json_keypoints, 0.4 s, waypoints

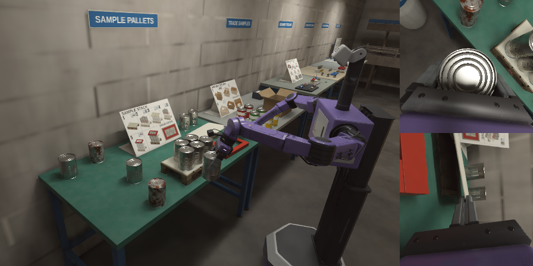R 644 -493 68, 98 -4 -17, 17 0 98, 2. L 655 331 235, 45 8 -89, 17 -98 0, 89. Base. Camera 562 1333 847, 14 -90 -42, -98 -18 6
{"right": {"points": [526.0, -488.4, 88.8, 642.1, -493.3, 57.2, 645.9, -493.3, 78.5]}, "left": {"points": [600.5, 321.7, 342.0, 664.3, 276.9, 235.6, 645.4, 384.7, 235.2]}, "base": [0.0, 0.0, 0.000]}

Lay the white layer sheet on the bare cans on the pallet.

{"right": {"points": [524.4, -372.0, 181.2, 642.4, -375.7, 157.8, 644.7, -375.8, 177.6]}, "left": {"points": [598.9, 321.4, 344.4, 662.1, 281.7, 238.1, 645.0, 379.4, 237.7]}, "base": [0.1, 0.0, 0.000]}
